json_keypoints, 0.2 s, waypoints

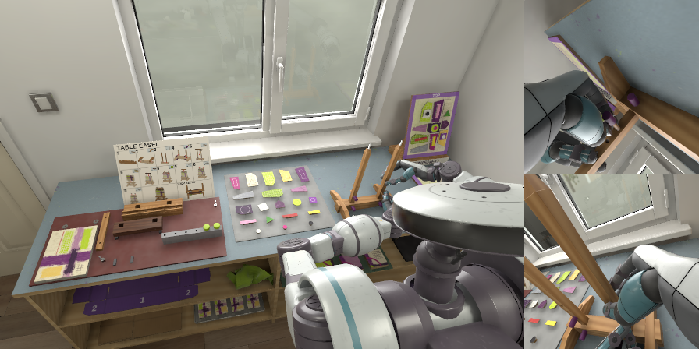R 774 -389 161, 0 82 -57, 100 1 1, 14, tips 21 41 153, 30 75 154, 5 76 154. L 747 -390 92, 100 -4 -1, 4 91 41, 0, tips 14 -59 147, 26 -64 153, 9 -56 78. Base. Camera -140 383 1112, 73 -16 -67, -19 -98 2
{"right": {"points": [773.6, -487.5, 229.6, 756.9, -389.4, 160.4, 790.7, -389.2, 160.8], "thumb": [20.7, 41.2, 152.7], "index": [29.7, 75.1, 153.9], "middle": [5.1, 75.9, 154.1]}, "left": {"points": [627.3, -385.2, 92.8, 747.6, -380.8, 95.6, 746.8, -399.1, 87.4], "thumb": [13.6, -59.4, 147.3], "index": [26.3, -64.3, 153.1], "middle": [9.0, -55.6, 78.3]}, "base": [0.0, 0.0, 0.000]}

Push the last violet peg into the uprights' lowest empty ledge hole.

{"right": {"points": [772.9, -488.3, 223.8, 762.8, -390.5, 154.3, 782.8, -390.4, 154.4], "thumb": [21.2, 68.1, 142.7], "index": [29.4, 55.4, 146.5], "middle": [5.9, 64.4, 149.4]}, "left": {"points": [638.2, -383.7, 88.5, 758.3, -376.9, 91.7, 757.9, -395.1, 83.4], "thumb": [23.7, -73.6, 142.2], "index": [29.3, -41.5, 142.0], "middle": [9.0, -55.5, 78.1]}, "base": [0.0, -0.3, 0.000]}
